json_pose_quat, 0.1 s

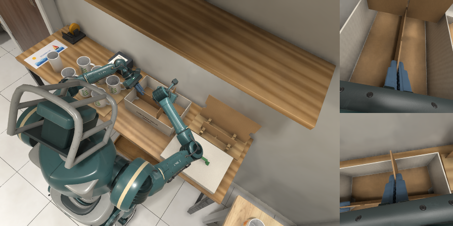R 588 -71 154, 63 1 -78, 2 -100 1, 2. L 553 95 84, -3 -73 -68, -100 4 -1, 2. Base. Camera -72 -333 1149, 48 18 -86, 51 -85 11
{"right": {"position": [0.588, -0.071, 0.154], "rotation": [0.001, 0.943, 0.011, 0.334], "gripper": 0.002}, "left": {"position": [0.553, 0.095, 0.084], "rotation": [0.287, 0.632, -0.663, 0.280], "gripper": 0.002}, "base": [0.000, 0.000, 0.000]}

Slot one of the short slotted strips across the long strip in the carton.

{"right": {"position": [0.588, -0.074, 0.136], "rotation": [0.010, 0.943, -0.014, 0.333], "gripper": 0.000}, "left": {"gripper": 0.000}}
